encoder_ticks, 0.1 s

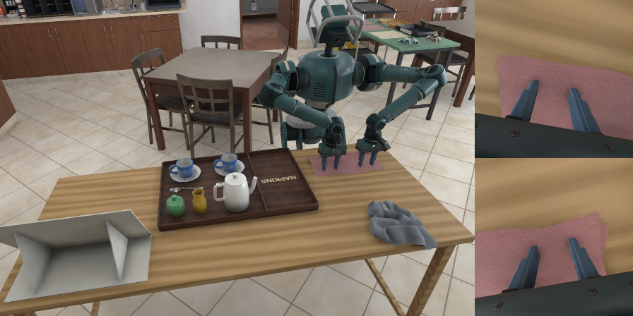R joints 102 26 -119 109 -87 63 -100, 398 -82 19, 0 1 -100, 1 -100 -1, 43. L joints 105 24 -124 109 -84 60 80, 397 88 19, -1 0 -100, 1 -100 0, 43. Torso joints 353. Base. Camera 1500 -610 863, -83 9 -56, 13 99 -4
3209,2339,689,3293,1056,2766,909,43,3248,2325,641,3293,1094,2731,2957,43,353,0,0,2048

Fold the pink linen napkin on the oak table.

3207,2338,688,3292,1054,2764,909,43,3245,2324,640,3292,1091,2729,2958,43,353,0,0,2048
